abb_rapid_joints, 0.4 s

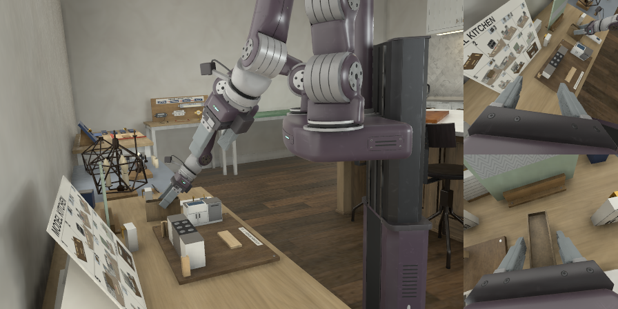R joints 20 60 51 50 126 31 22, 583 -277 865, 68 20 -71, 29 -96 0, 62. L joints 48 0 27 132 70 45 30, 330 267 1155, 51 -42 -75, -64 -77 0, 71. Torso joints 857. Base. Camera 244 1017 1276, 6 -98 -19, -100 -5 -5
T_ROB_R: MoveAbsJ [19.7,60.2,51.2,49.6,126.3,31.2,21.6], vmax, fine, tool0;
T_ROB_R: g_MoveTo 62.2;
T_ROB_L: MoveAbsJ [48.3,0.1,27.1,132.0,69.6,44.9,29.9], vmax, fine, tool0;
T_ROB_L: g_MoveTo 71.2;
Set_torso [856.5];
Set_base [0.0,0.0,0.0];

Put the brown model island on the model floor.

T_ROB_R: MoveAbsJ [18.9,64.3,49.0,46.6,126.4,30.4,22.5], vmax, fine, tool0;
T_ROB_L: MoveAbsJ [48.3,0.1,27.1,132.0,69.6,45.0,29.9], vmax, fine, tool0;
Set_base [0.1,-0.1,0.0];
